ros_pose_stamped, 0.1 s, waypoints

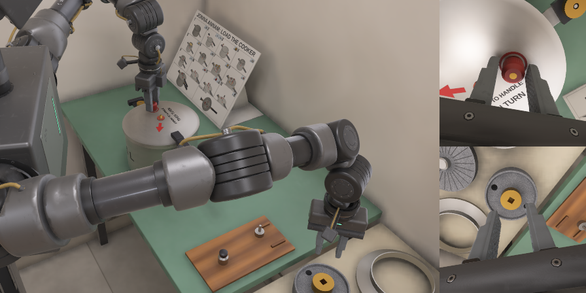R 680 -220 198, 0 0 -100, -91 41 0, 32. L 362 419 186, 0 0 -100, 54 84 0, 33. Base. Camera 291 -803 988, 18 76 -62, 98 -20 3
right_pose: {position: {x: 0.6796, y: -0.2197, z: 0.1979}, orientation: {x: 0.541, y: -0.841, z: 0.001, w: 0.000}}
right_gripper: {position: 0.0315}
left_pose: {position: {x: 0.3619, y: 0.4194, z: 0.1864}, orientation: {x: 0.282, y: 0.960, z: 0.000, w: 0.001}}
left_gripper: {position: 0.0329}
base: {forward: 0.0000, left: 0.0000, turn_left: 0.000}

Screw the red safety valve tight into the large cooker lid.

right_pose: {position: {x: 0.6797, y: -0.2199, z: 0.1980}, orientation: {x: 0.545, y: -0.838, z: 0.001, w: 0.000}}
left_pose: {position: {x: 0.3626, y: 0.4196, z: 0.1861}, orientation: {x: 0.029, y: 1.000, z: 0.000, w: 0.000}}
